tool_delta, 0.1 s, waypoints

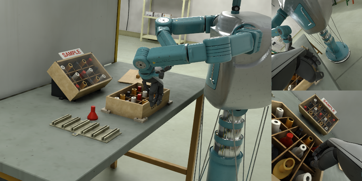R 118 565 1813, 0 100 1, -88 -1 47, 14, tips 14 33 125, 24 61 125, 6 62 125. L 118 517 1481, 0 100 -5, -50 -4 -87, 24, tips 15 -27 124, 24 -66 125, 6 -66 125. Base. Camera 628, 2 30 95, 100 -8 0

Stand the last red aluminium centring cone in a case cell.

R496514480500500500501t500500500i500500500m500500500 L485503500500500488501t500499500i500501500m500501500 B500500500
